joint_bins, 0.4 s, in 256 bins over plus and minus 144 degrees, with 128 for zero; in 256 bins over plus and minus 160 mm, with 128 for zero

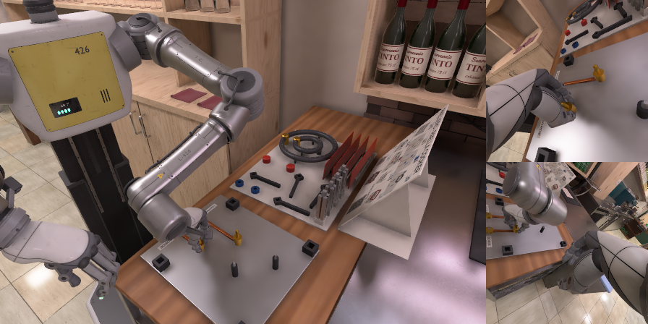R joints 47 65 -50 130 64 -61 23, 564 -176 221, 0 -1 -100, 64 77 0, 38, tips 14 24 134, 25 78 135, 6 78 135, -11 78 131. L joints 74 25 -93 97 97 -99 -142, 494 78 40, 0 0 -100, 64 -77 -1, 16, tips 16 -33 134, 26 -64 136, 6 -67 135, -11 -46 60. Torso joints 863. Base. Camera 990 -165 676, -63 52 -58, 66 75 -5

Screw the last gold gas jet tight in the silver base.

128 128 128 128 128 128 128 94 128 128 128 128 128 128 128 128 128 128 128 128 128 128 128 128 128 128 128 60 127 141 130 129 118 130 128 118 131 128 128 128 128 128 128 128
